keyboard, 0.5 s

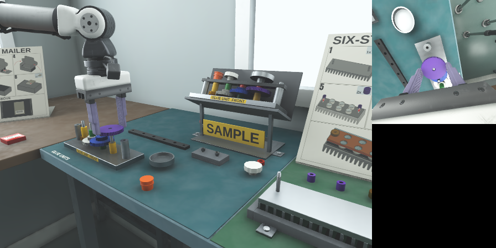R -186 187 597, 0 100 0, -71 0 -70, 57. Base. Camera 269, -1 30 95, 100 4 0

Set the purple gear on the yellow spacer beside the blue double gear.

> f28 x10
